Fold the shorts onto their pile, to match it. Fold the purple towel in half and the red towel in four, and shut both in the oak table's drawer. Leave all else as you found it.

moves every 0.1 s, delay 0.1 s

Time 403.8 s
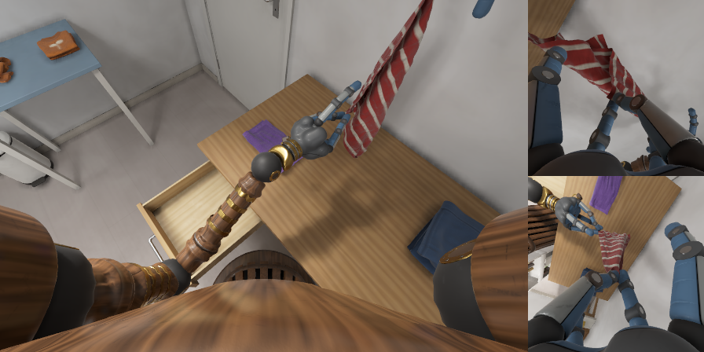C563 R581553380500600500592500538000t500498677i615500677m510507682r384500677e642510301 L559632364580500560440501580000t500505679i616500677m497493683r384500677e435675255 E500563

hold
hold
hold
hold
hold
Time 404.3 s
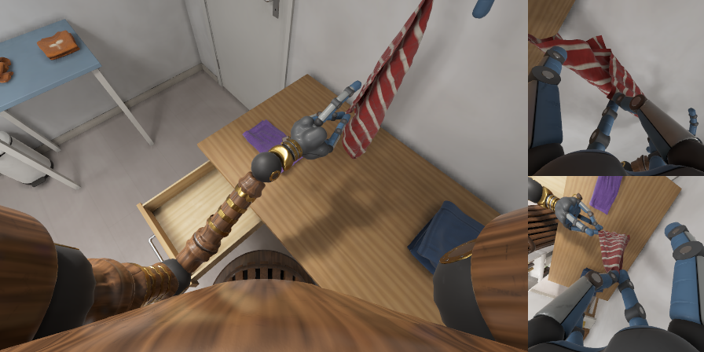C563 R581553380500600500592500538000t500498677i615500677m510507682r384500677e642510301 L559632364580500560440501580000t500505679i616500677m497493683r384500677e435675255 E500563

hold
hold
hold
hold
hold
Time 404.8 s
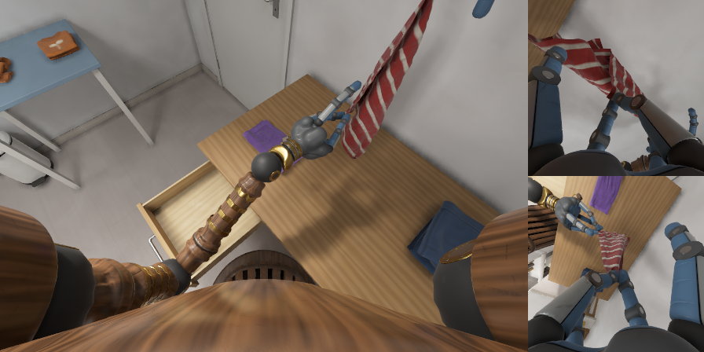C563 R581553380500600500592500538000t500498677i615500677m510507682r384500677e642510301 L559632364580500560440501580000t500505679i616500677m497493683r384500677e435675255 E500563

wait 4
Le498500504
hold
Le494499507
Le492498509
Le492498509
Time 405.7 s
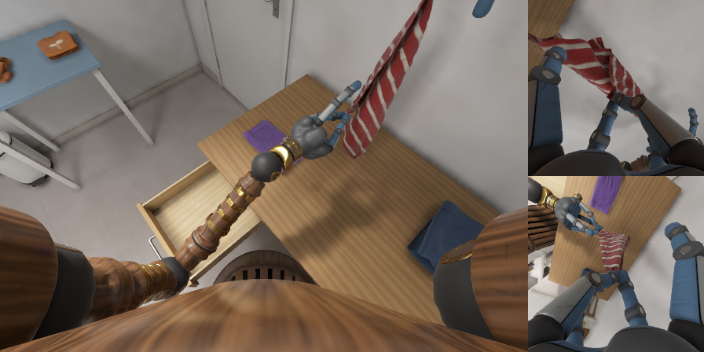C563 R581553380500600500592500538000t500498677i615500677m510507682r384500677e642510301 L559632364580500560440501580000t500505679i616500677m497493683r384500677e433675257 E500563

Le492498509
L499500498e492498510
Le491498511
Le490497512
Le490497513
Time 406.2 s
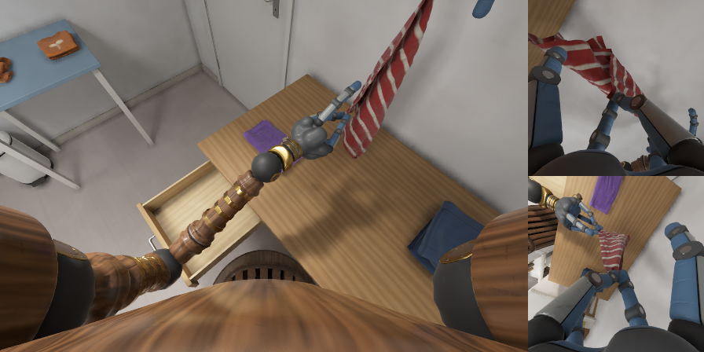C563 R581553380500600500592500538000t500498677i615500677m510507682r384500677e642510301 L559632364580500560440501580000t500505679i616500677m497493683r384500677e428674262 E500563

Le490496513
Le490496513
Le490495514
Le489495514
Le490494514
